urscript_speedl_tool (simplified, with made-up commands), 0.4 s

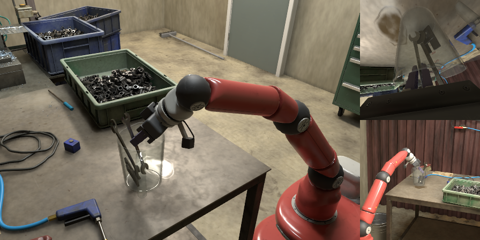R -102 463 671, -61 75 26, -39 0 -92, 11. Camera 1359, 1 51 86, 100 -2 0

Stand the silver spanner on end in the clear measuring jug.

speedl(in_tool([0.012, 0.002, 0.022, 0.00, 0.05, 0.00]), a=5)
rq_move(255)
